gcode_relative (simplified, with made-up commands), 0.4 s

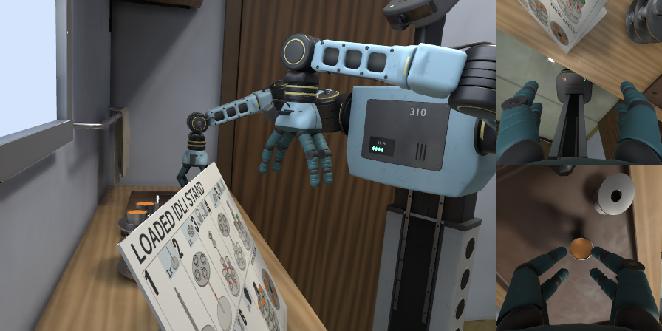R 220 -648 66, 0 0 -100, -65 76 0, 33, tips 19 -25 131, 19 25 131, -19 24 131, -19 -25 131. L 407 -58 246, 0 0 -100, 0 -100 0, 112, tips 19 66 131, 19 -66 131, -19 -66 131, -19 66 131. Base. Camera 1002 455 386, -67 -72 -17, -74 67 7

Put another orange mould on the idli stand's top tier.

T1 G91 G1 X-4.3 Y-2.4 Z-1.7 A0.0 B0.1 C-0.3 S33.5
